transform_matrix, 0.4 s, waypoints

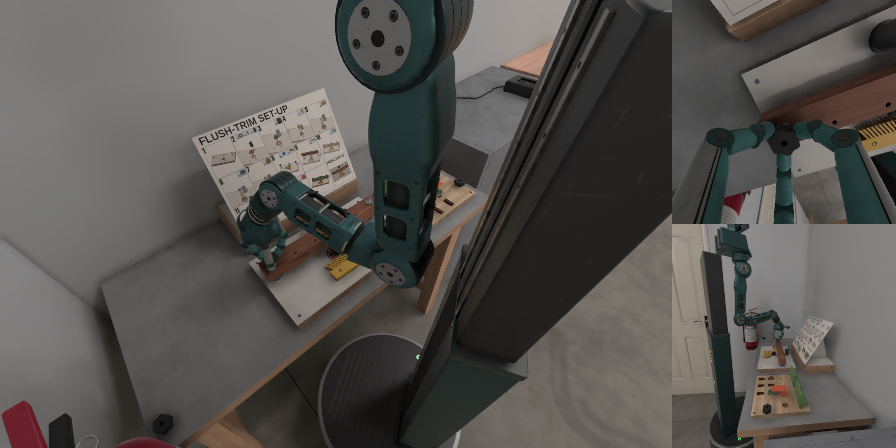R 369 -36 90, 0 0 -100, -99 -14 0, 28, tips 0 -22 152, 18 11 151, -20 12 151. Base. Camera 17 343 709, 27 -63 -72, -94 -35 -5
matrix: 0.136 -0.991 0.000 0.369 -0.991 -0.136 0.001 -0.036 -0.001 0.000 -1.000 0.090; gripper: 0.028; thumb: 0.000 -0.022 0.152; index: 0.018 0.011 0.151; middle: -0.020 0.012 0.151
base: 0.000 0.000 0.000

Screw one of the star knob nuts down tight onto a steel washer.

matrix: 0.111 -0.994 0.001 0.369 -0.994 -0.111 0.001 -0.036 -0.001 -0.001 -1.000 0.089; gripper: 0.033; thumb: 0.000 -0.025 0.152; index: 0.021 0.012 0.151; middle: -0.023 0.013 0.151
